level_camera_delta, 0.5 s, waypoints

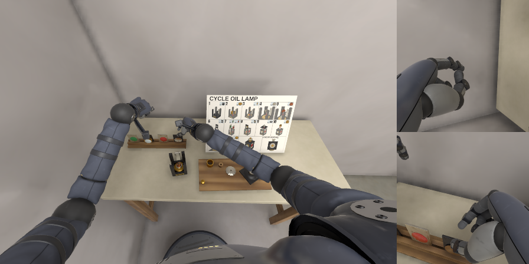R -97 593 483, -57 82 10, 2 -10 99, 8, tips 15 30 125, 16 63 125, 6 43 74, -10 40 67, -21 39 60. L -277 506 515, -53 75 41, -61 0 -79, 0, tips 32 -78 95, 29 -110 121, 5 -40 64, -10 -38 59, -22 -37 55. Camera 708, 0 78 63, 100 0 0

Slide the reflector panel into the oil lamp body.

R493534502500500500500t500500500i500500500m500501500r499500500l500499499 L500500500t500500500m500500500r500501500l500501500
